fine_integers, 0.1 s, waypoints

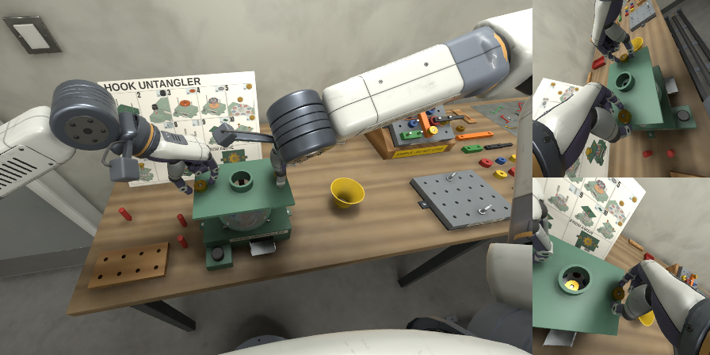R 439 -104 171, 0 0 -100, 98 -22 0, 22, tips 15 21 124, 15 72 125, 6 44 74, -10 40 66, -21 39 59. L 441 71 170, 0 0 -100, -37 93 0, 22, tips 15 -21 124, 15 -72 125, 6 -43 75, -10 -40 66, -22 -39 60. Base. Head -10 49. Camera 127 -15 525, 65 -12 -75, -18 -98 0
43930,-10393,17127,-24504,-19645,21,2179,1512,2108,12430,1549,7217,12540,607,4358,7439,-999,4002,6631,-2139,3933,5934,44145,7126,17046,-5838,30822,25,2184,1500,-2106,12445,1494,-7232,12513,631,-4347,7469,-996,-3995,6592,-2152,-3901,6000,0,0,0,-1827,8486

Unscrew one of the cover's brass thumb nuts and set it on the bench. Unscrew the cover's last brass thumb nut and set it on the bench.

43949,-10393,17111,-24356,-19844,68,2129,1512,2208,12430,1549,7117,12540,603,4381,7502,-1001,4006,6686,-2099,3887,5865,44153,7235,17079,-5848,30821,10,2076,1500,-2306,12445,1471,-7252,12513,642,-4320,7452,-947,-4013,6636,-2080,-3883,5968,2,55,-4,-2011,8469
